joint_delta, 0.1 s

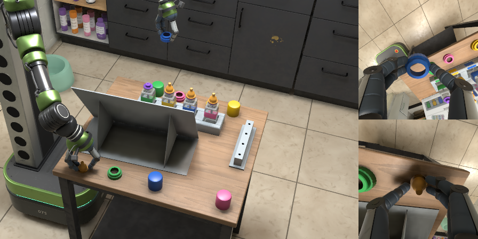R joints 48 4 62 45 -55 94, 394 -473 19, 0 0 -100, -96 -27 0, 30, tips 0 -25 145, 12 22 147, -12 22 147. L joints -6 -2 101 21 -64 146, 504 139 202, 0 0 -100, 81 -59 0, 41, tips 0 30 145, 12 -28 146, -12 -29 146. Torso joints 844. Base. Camera 979 -1496 1299, -18 72 -68, 96 28 4

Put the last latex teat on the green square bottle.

R500500500500500500492t500504500i500495500m500495500 L500500500500500500485t500477493i500520494m500520494 B500500500
